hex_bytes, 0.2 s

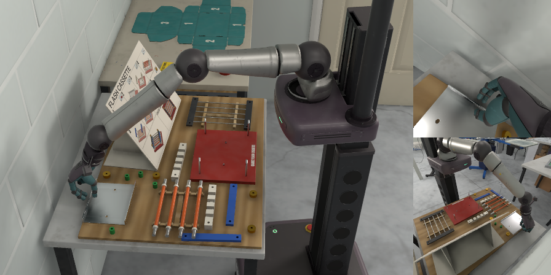R -397 1299 1316, 22 97 -3, -97 23 9, 20, tips 15 29 125, 23 65 125, 6 64 125, -10 40 66, -21 39 60. Base. Camera 1345, -1 63 78, 100 1 0

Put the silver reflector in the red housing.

80280A839800800800CAA800800800800800800800800800800800800800800800800800800
